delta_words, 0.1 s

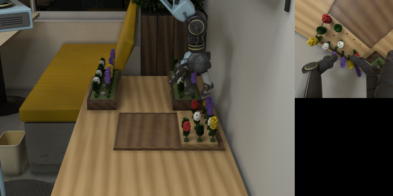R 198 602 1464, 8 99 7, -57 -1 82, 38, tips 0 -32 176, 30 125 157, 0 29 178, -30 122 159. Base. Camera 780, 0 39 92, 100 0 0

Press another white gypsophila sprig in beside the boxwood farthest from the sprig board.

R right 2 down 39 near 16 cw 1 open 1t500500500i500500500m500500500r500503497 B500500500
